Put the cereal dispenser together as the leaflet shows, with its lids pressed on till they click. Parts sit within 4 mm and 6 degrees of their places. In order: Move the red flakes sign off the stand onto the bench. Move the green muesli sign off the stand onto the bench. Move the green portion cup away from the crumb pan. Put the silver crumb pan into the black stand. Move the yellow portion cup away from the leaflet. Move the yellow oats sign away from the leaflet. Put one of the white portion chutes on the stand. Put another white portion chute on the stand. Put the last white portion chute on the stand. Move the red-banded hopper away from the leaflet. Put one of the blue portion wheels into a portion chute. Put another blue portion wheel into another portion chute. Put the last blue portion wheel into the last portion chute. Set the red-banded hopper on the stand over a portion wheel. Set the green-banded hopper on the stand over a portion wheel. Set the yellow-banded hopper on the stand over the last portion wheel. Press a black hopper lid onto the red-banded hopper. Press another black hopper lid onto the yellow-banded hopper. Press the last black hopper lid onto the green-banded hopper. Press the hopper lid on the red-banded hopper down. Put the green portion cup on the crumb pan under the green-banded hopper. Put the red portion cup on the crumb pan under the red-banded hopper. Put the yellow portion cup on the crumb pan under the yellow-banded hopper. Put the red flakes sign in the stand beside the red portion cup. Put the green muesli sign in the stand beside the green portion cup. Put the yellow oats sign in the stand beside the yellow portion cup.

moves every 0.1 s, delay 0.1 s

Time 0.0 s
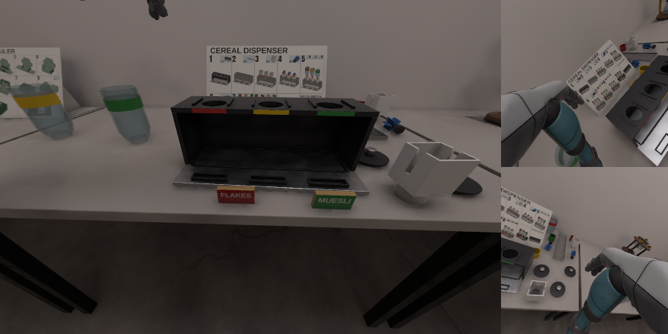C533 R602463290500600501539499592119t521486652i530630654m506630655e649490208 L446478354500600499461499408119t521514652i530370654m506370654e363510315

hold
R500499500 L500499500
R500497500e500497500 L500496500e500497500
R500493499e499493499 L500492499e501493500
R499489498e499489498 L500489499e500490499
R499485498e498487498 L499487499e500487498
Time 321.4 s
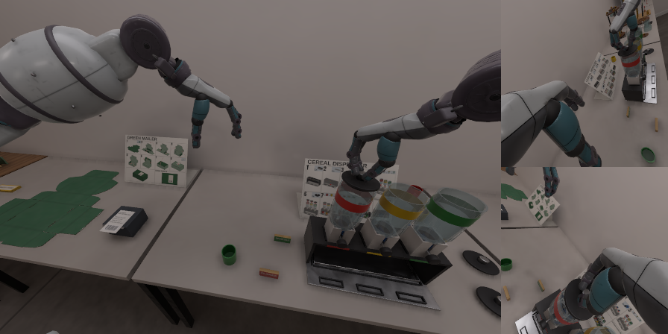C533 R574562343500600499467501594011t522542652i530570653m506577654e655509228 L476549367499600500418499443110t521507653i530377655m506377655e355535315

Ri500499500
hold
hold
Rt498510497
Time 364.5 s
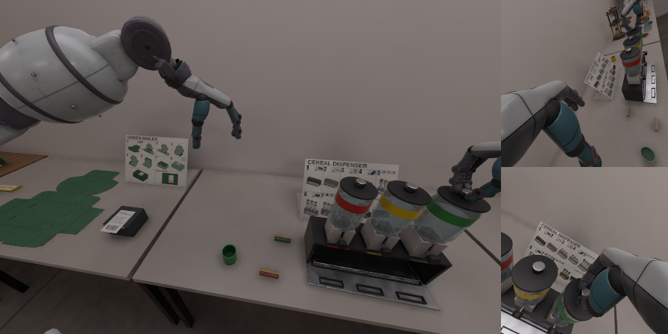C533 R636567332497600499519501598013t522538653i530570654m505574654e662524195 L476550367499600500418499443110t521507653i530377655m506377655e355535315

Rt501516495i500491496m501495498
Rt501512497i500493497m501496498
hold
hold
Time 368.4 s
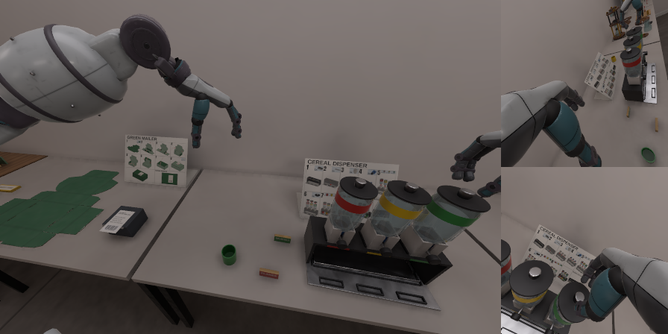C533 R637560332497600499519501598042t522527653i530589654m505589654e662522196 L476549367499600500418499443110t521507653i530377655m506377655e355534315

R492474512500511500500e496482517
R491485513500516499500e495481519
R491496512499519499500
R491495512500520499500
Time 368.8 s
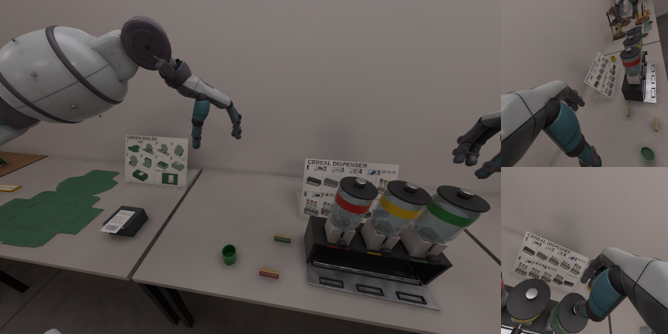C533 R633550338497600500540502592042t522527653i530589654m506589654e660514204 L476550367499600500418499443110t521507653i530377655m506377655e355534315

R491498511500519499500
R492499511500519499500
R493499510500519499500
R493500510500519500500
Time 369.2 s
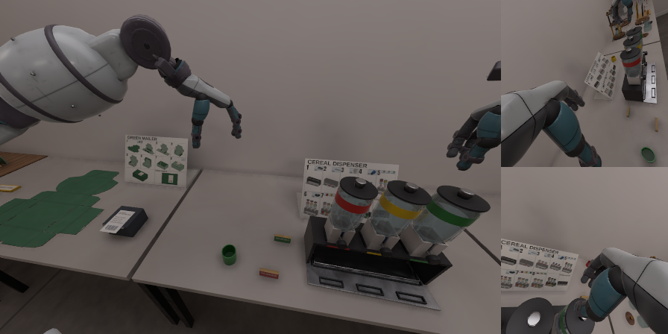C533 R630549342497600501561501579042t522527653i530589654m506589654e658510212 L476550367499600500418499443110t521507653i530377655m506377655e355534315

R493500510500519499500
R492500510499519499500e489484527
R492500509499519499500e488483527
R493499508499520499500
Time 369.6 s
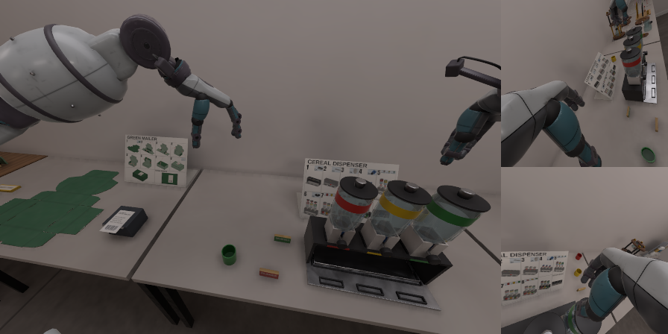C533 R627549346497600502581502559042t522527653i530589654m506589654e655505222 L476549367499600500418499443110t521507653i530377655m506377655e355534315

R493500508500519499500
R493502508499519499500
R494501508499519500500
R493500508499519500500
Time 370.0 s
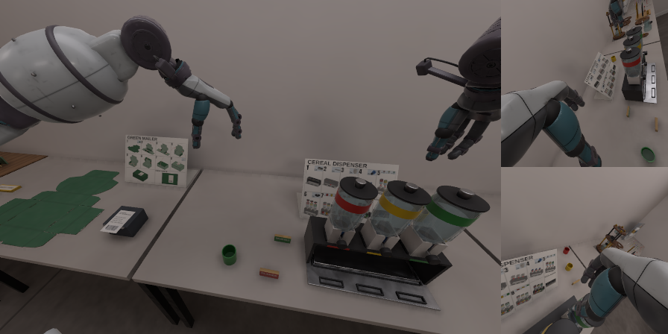C533 R624550350498600502595502530042t522527653i530589654m506589654e649499236 L476550367499600500418499443110t521507653i530377655m506377655e355535315

R493500507499519499500
R492500507499519499500e483488526
R492500507500519499500e480481523
R493500507500519499500e478478522
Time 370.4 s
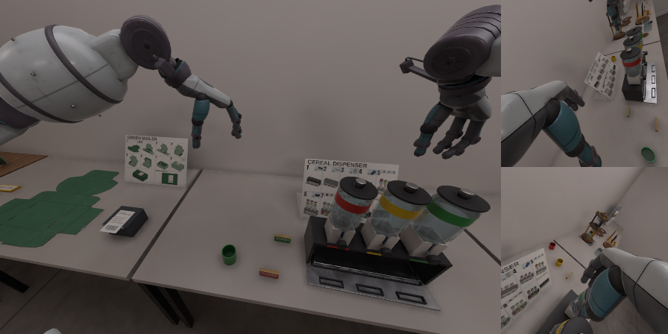C533 R621550352498600502600502505042t522527653i530589654m506589654e644497244 L476550367499600500418499443110t521507653i530377655m506377655e355534315

R493499506499519500500e476476521
R492500505499519500500e477481521
R492500505499519500500e480489521
R493501505499519500500e479489521
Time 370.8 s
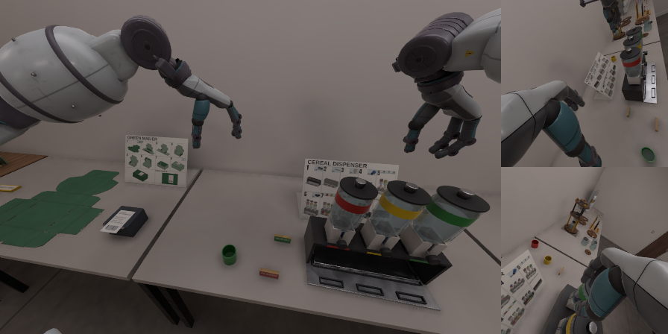C533 R618550355499600502596502474042t522527653i530589654m506589654e633487255 L476550367499600500418499443110t521507653i530377655m506377655e355534315

R493500506500519499500e477486519
R492499505500519499500e480491519
R492500504499519500500e484499520
R492500504499519500500e482495517
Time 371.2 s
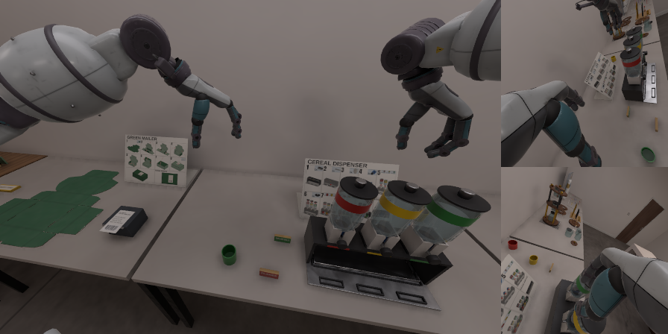C533 R615550356500600502587501451042t522527653i530589654m506589654e626483261 L476549367499600500418499443110t521507653i530377655m506377655e355535315

R493502504499519500500e478491517
R492500504500519500500e481494516
R491499503500519500500
R492500502499519500500
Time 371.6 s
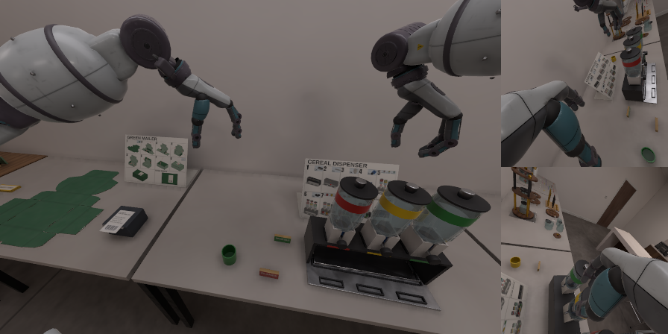C533 R611550358500600502567501426042t522527653i530589654m506589654e618482269 L476550367499600500418499443110t521507653i530377655m506377655e355534315

R493500502499519500500e486499512
R493501502500519500500e483494511
R491499501500519500500e483493510
R490500500499519500500e485496509
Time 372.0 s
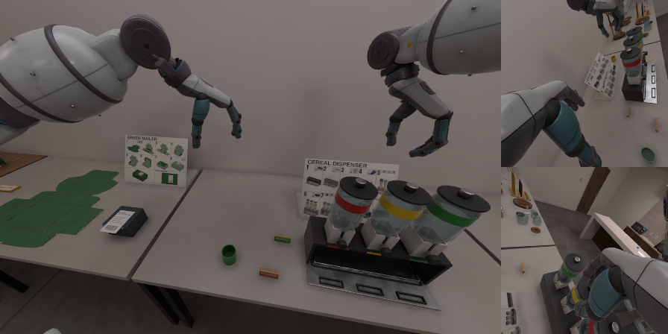C533 R608550359501600502543501410042t522527653i530589654m506589654e611480274 L476550367499600500418499443110t521507653i530377655m506377655e355534315

R491499500500519501500e487496508
R492501500500519501500e490498507
R493501500500519500500e493500506
R492500499500519500500e496501505
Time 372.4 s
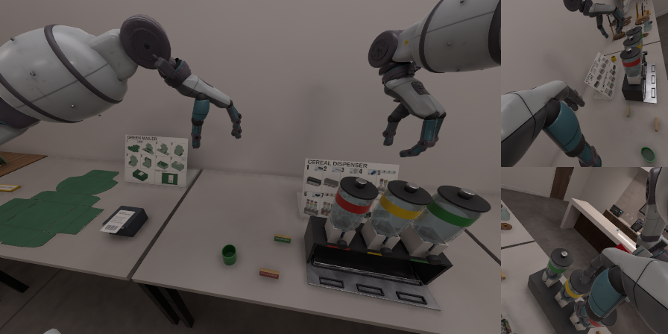C533 R604550359501600501516501401042t522527653i530589654m506589654e607479277 L476550367499600500418499443110t521507653i530377655m506377655e355534315

R492501498500519501500
R491500498500519501500
R492500498500519501500
R492501498499519501500e508508499
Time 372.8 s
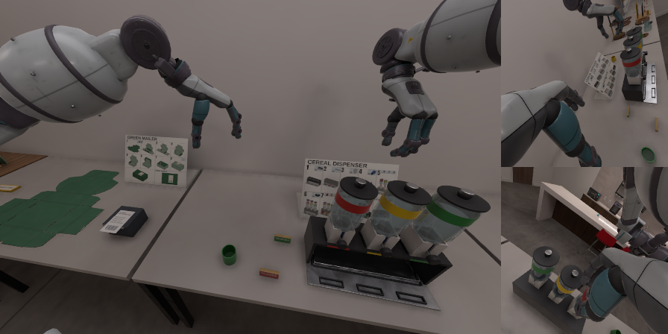C533 R600550358501600501488501401042t522527653i530589654m506589654e607480277 L476550367499600500418499443110t521507653i530377655m506377655e355534315

R492501497499519501500e513511498
R492501497500519501500e514508494
R493500496501519501500e511501493
R492500495500519501500e514504491
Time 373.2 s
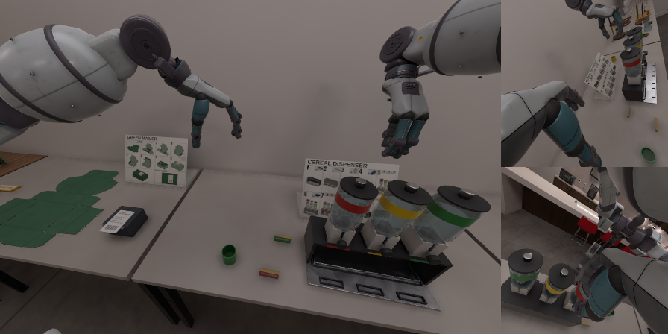C533 R597550357501600500464501407042t522527653i530589654m506589654e611483276 L476549367499600500418499443110t521507653i530377655m506377655e355534315

R492499495500519501500e519508488
R493500495500519501500e518506487
R493501495500519501500e520508486
R493501495500520501500e520507485
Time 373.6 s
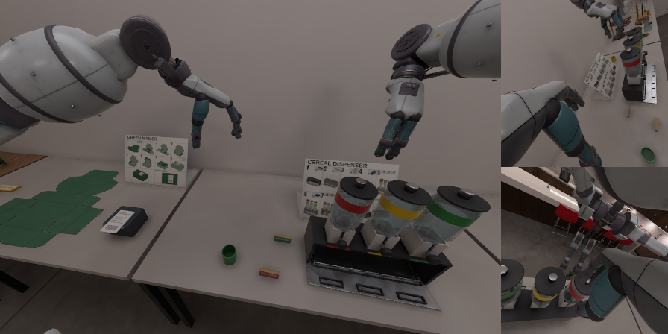C533 R594550355501600500439501420042t522527653i530589654m506589654e617484272 L476550367499600500418499443110t521507653i530377655m506377655e355534315

R493501495501520501500e517501483
R492500494501519501500e517501482
R492500493501519501500e520505481
R493501493501519501500e523510480
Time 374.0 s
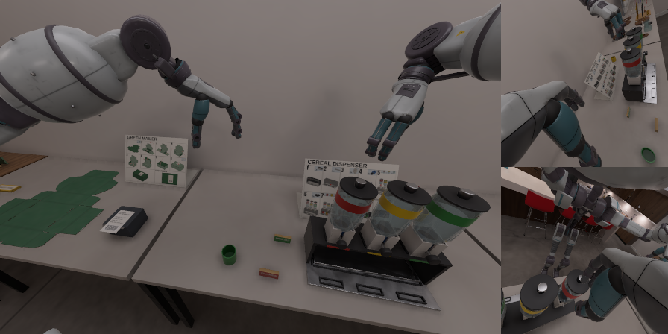C533 R590551352501600500417501444042t522527653i530589654m506589654e626486264 L476550367499600500418499443110t521507653i530377655m506377655e355535315

R493500493501519501500e520506480
R493500493500519501500e517502478
R492500492501519501500e519506478
R492500492501519501500e519507477
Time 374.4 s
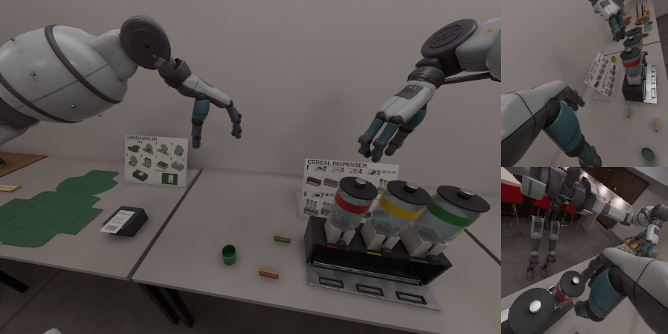C533 R587551349501600500405501469042t522527653i530589654m506589654e634488255 L476550367499600500418499443110t521507653i530377655m506377655e355535315

R493501491501519501500
R492500491501519501500e516502474
R492500491501519500500e517506474
R492501491501519500500e515505475
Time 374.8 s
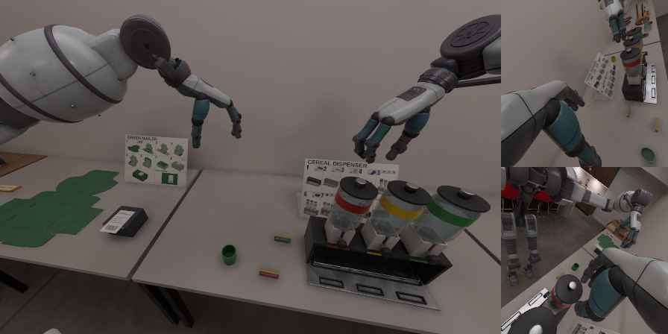C533 R584551346501600500400501494042t522527653i530589654m506589654e638489247 L476550367499600500418499443110t521507653i530377655m506377655e355535315

R491502490501519501500e515507475
R490501490501519501500e514505474
R489502489501519500500e512503474
R488503489501519500500e511504476
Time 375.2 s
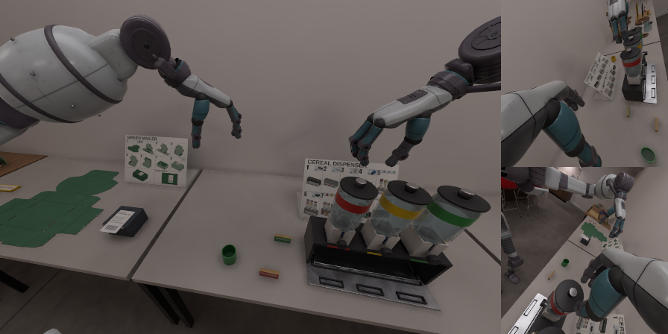C533 R579552342501600500403501525042t522527653i530589654m506589654e645491235 L476550367499600500418499443110t521507653i530377655m506377655e355534315

R488509490501516500500e509506482
R489513494501512500500e508508488
R493516501501507501500e507513498
R498515507e505514505
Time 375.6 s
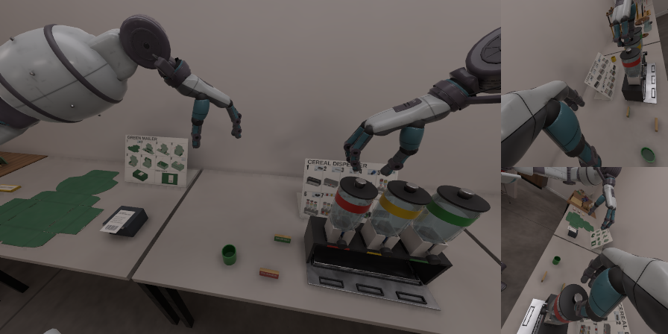C533 R575557339501600501410501543042t522527653i530589654m506589654e648494231 L476549367499600500418499443110t521507653i530377655m506377655e355535315

R502510506500500500500
hold
R500500500
hold
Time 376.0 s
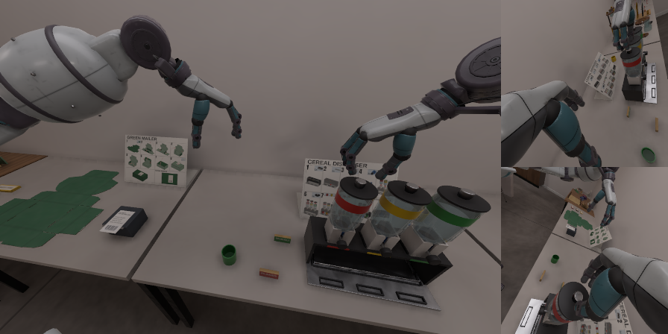C533 R575559341501600500410501543042t522527653i530589654m506589654e649496232 L476550367499600500418499443110t521507653i530377655m506377655e355534315

hold
hold
hold
hold
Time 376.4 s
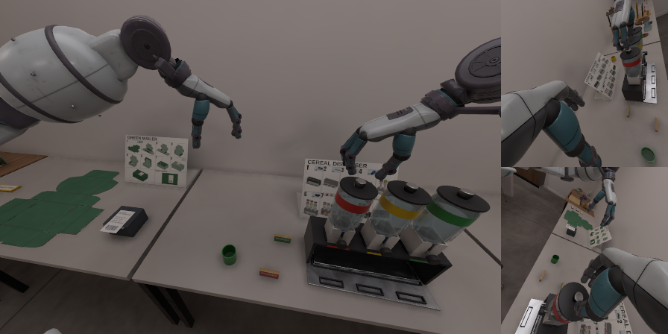C533 R575559341501600501410501543042t522527653i530589654m506589654e649496232 L476550367499600500418499443110t521507653i530377655m506377655e355535315

R500506499500500501500
R501512498
R501515498499500501500
R501513500
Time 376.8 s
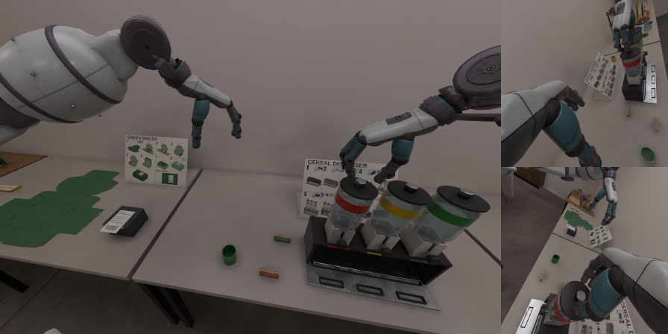C533 R575563340500600500410500543042t522527653i530589654m506589654e650498232 L476550367499600500418499443110t521507653i530377655m506377655e355535315

R500513501
R500512500
R500508499
hold
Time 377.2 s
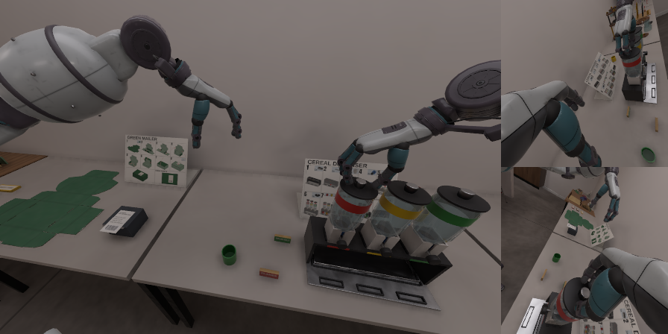C533 R575568340500600500410500543042t522527653i530589654m506589654e650500233 L476550367499600500418499443110t521507653i530377655m506377655e355534315

R500500500
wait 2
Rt500503500i499498500m500497500
Rt500505500i499497500m500496500
Rm500496500
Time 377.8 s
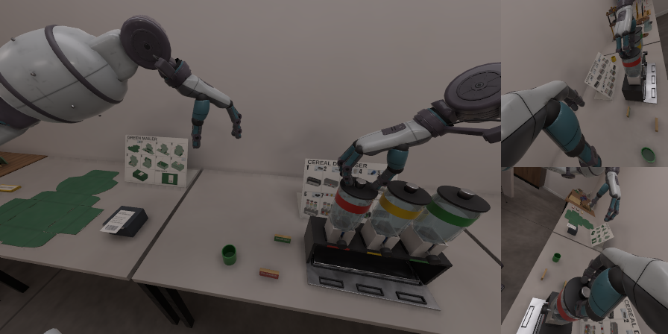C533 R575568340500600500410500543039t522528653i530588654m506588654e650500233 L476550367499600500418499443110t521507653i530377655m506377655e355535315

Rt500504500i500497500m500496500
Rt500503500i500497500m500496500
Rt500503500i500497500m500496500
Rt499503500i500497500m500496500
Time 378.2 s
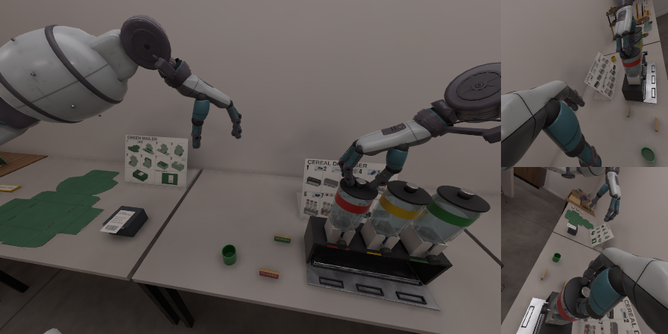C533 R575568340500600500410500543030t522533653i530584654m506583654e650500233 L476550367499600500418499443110t521507653i530377655m506377655e355535315

Rt499503500i500497500m500496500
Rt500503500i500497500m500496500
Rt500504500i500497500m500496500
Rt500504500i500497500m500496500
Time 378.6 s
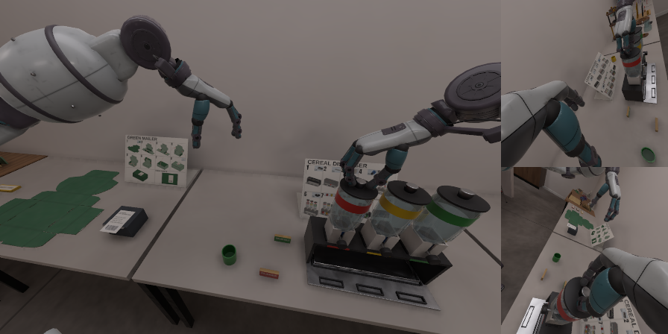C533 R575568340500600500410500543022t521536653i529581654m506578654e650500233 L476550367499600500418499443110t521507653i530377655m506377655e355535315

Rt500504500i500497500m500495500
Rt500499500i500497500m500501500
R500500500i500497501
Ri500497501
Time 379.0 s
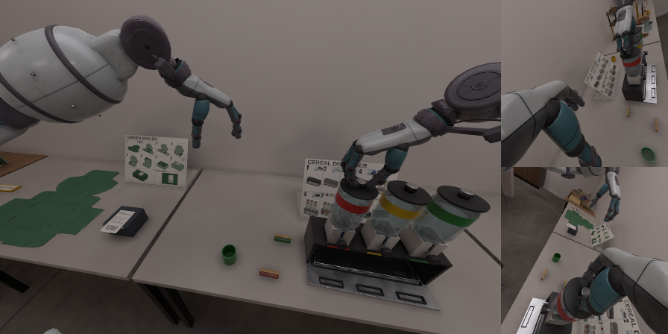C533 R575568340500600500410500543019t521538653i529577654m505577655e650500233 L476550367499600500418499443110t521507653i530377655m506377655e355535315

Rt500504499i500499499m500498499
Rt501510498i500496498m500496499
hold
Rt501509498i500496499m501496499
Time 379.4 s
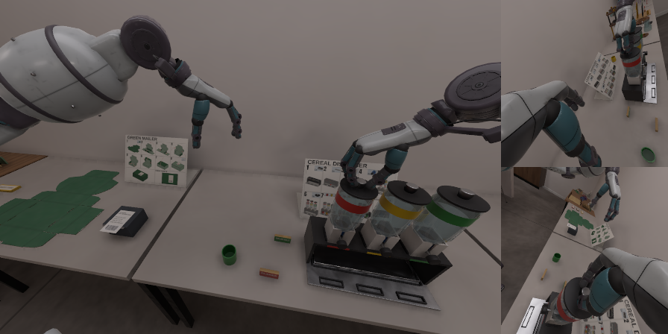C533 R575568340500600500410500543016t522539653i530576654m505577654e650500233 L476550367499600500418499443110t521507653i530377655m506377655e355535315

Rt501510497i500494498
Rt501511497i500493498m501495498
Rt501512497
Ri500493498m500494498
R500499500t500513496i500493498
R500498500i500492498
R500497501t501514496m500493498
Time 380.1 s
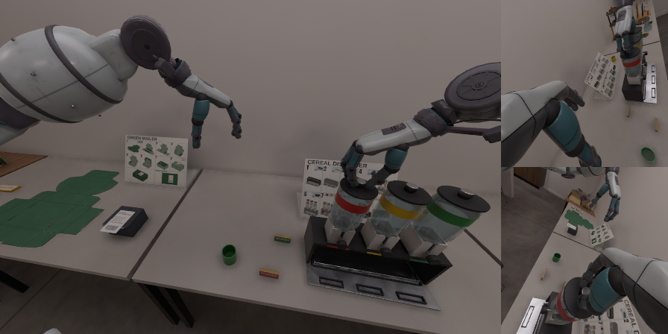C533 R575568340500600500410500543015t522540653i530575654m506576654e650500233 L476550367499600500418499443110t521507653i530377655m506377655e355535315

R501498502
Rt501515496i499492497
R501501500m501493497
R500501500i499492497
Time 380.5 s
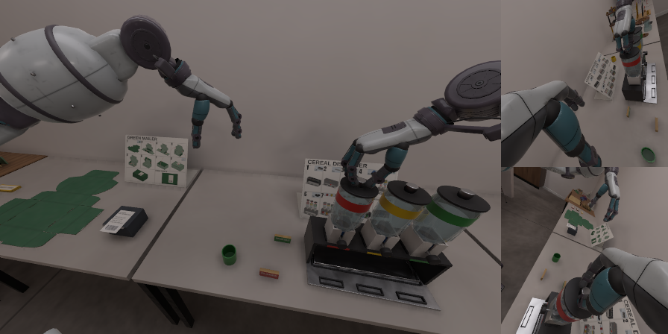C533 R576567341500600500410500543015t522540653i530575654m505576655e650500233 L476550367499600500418499443110t521507653i530377655m506377655e355534315

R500501500t501516495
R500501500
Rt501517495i500491497
Rm500492497
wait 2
Rt501509498i499495499m501496499
Rt501500500i499500500m501500500
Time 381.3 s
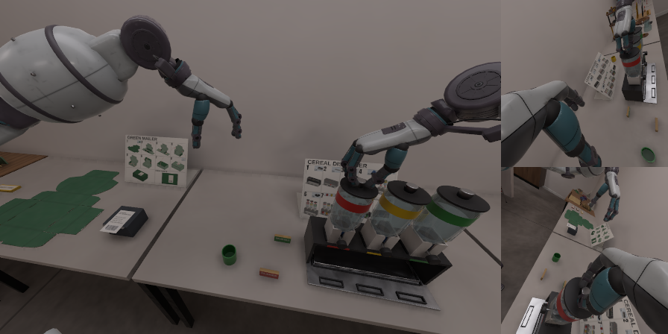C533 R576568341500600500410500543016t522539653i530576654m506576655e650500233 L476550367499600500418499443110t521507653i530377655m506377655e355535315

Rt500499500i500501500m500501500
hold
Rt500500499i501501500m500501500
Rt500499500i500501500m500502500
Rt500495500i500505500m500506500
Rt499491500i500511500m500510499
Rt499489500i500513500m500510500
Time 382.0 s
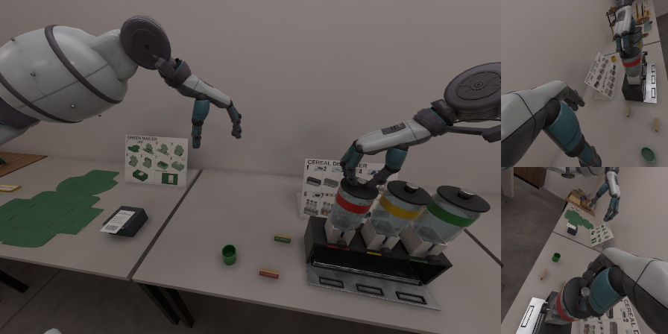C533 R576568341500600500410500543024t522535653i530579654m506581655e650500233 L476550367499600500418499443110t521507653i530377655m506377655e355535315

Rt500493500i500508500
Rt500497500i499502500
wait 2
R500499500
hold
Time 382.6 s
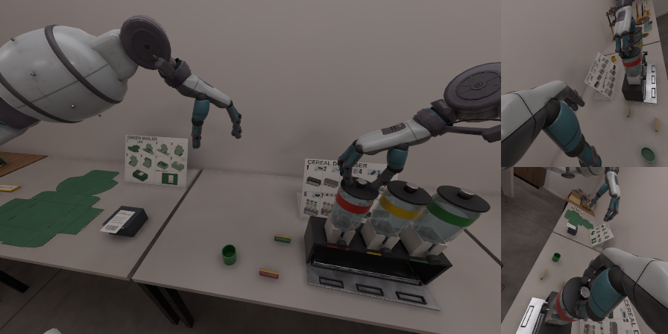C533 R576568341500600500410500543041t521527653i530588654m506589655e650500233 L476550367499600500418499443110t521507653i530377655m506377655e355535315

R500498500
R500498500
R500498500
R500499500
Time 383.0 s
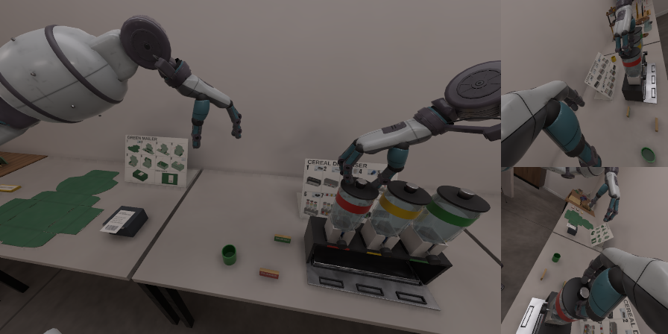C533 R576567341500600500410500543041t521527653i530588654m506589655e650500233 L476550367499600500418499443110t521507653i530377655m506377655e355535315

hold
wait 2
Rt500504500i500498500m500496499
Rt500506500i500497500m500494499
Ri500496500m500495500
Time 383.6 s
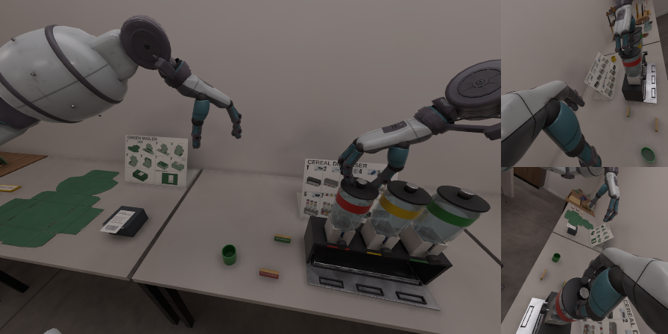C533 R576567341500600500410500543038t521529653i530587654m506587654e650500233 L476550367499600500418499443110t521507653i530377655m506377655e355535315

Rt500504500i500496500m500496500
Rt500504500i500497500m500496500
Ri500497500m500495500
Rt500504500i500497500m500496500
